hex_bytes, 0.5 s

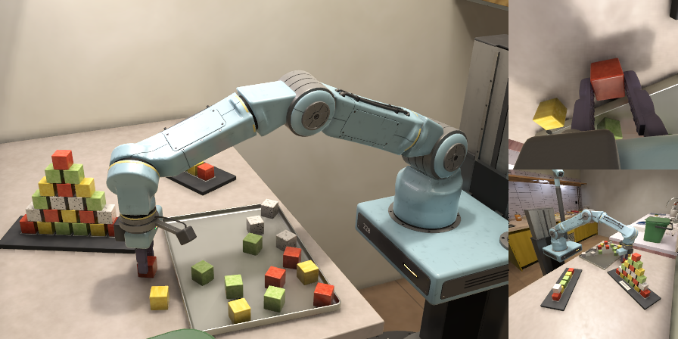R -205 633 870, -1 100 0, 11 0 99, 30. Base. Camera 1543, 0 45 89, 100 0 0

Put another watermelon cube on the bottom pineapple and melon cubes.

8519F36118017FE8CE969800800800
